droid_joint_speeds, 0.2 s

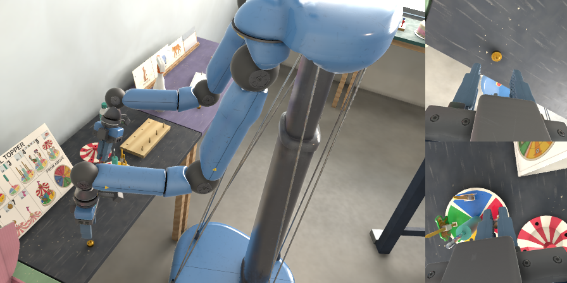R joints -12 13 78 21 -78 -63, 535 -40 83, 14 38 -91, 95 -30 2, 10. L joints 12 8 89 2 -96 -6, 482 291 92, 2 -3 -100, 9 -100 3, 46. Torso joints 721. Base. Camera 162 1113 1141, -1 -78 -62, -99 -8 12

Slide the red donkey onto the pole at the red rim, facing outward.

[0.01, 0.03, -0.22, 0.02, 0.17, -0.08, 0.93, 0.00, 0.00, 0.00, 0.00, 0.00, 0.00, 0.51, 0.000, 0.000, 0.000, 0.00]
